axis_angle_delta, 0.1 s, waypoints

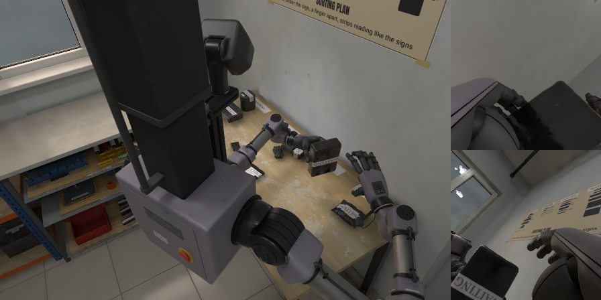R 504 -248 269, 59 67 -45, 30 33 89, 96, tips 15 -23 117, 27 116 118, 5 117 119, -17 117 115, -42 112 96. L 581 -111 225, -60 -79 -11, -79 61 -4, 96, tips 15 13 122, 26 -104 125, 5 -103 125, -16 -104 122, -38 -95 107. Base. Camera -313 -414 1075, 56 50 -66, 60 -79 -9

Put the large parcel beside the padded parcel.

right position: 0.1 1.4 1.1; rotation: 0.78 -0.55 0.31 11.4; thumb: 0.0 0.0 0.0; index: 0.0 0.0 0.0; middle: 0.0 0.0 0.0; ring: 0.0 0.0 0.0; little: 0.0 0.0 0.0
left position: -1.1 -3.7 2.2; rotation: -0.49 0.87 -0.03 19.8; gripper: 8.6; thumb: 0.1 -2.8 0.4; index: -0.2 2.4 0.4; middle: 0.0 1.6 0.1; ring: 0.1 0.9 0.2; little: 0.0 0.0 0.0
base: 0.0 0.0 0.0
